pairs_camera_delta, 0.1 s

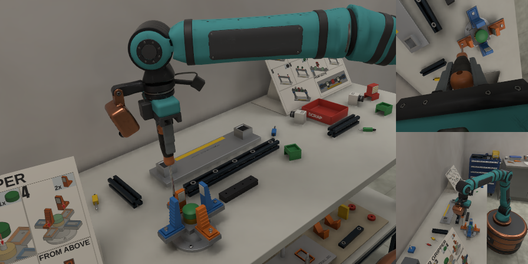R -70 27 812, 9 88 47, 41 40 -82, 31. Camera 620, -9 -88 -47

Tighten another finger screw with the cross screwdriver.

position x=-2 y=+0 z=+0 rotation rx=-3.9 ry=-32.8 rz=-17.8 grip=-10
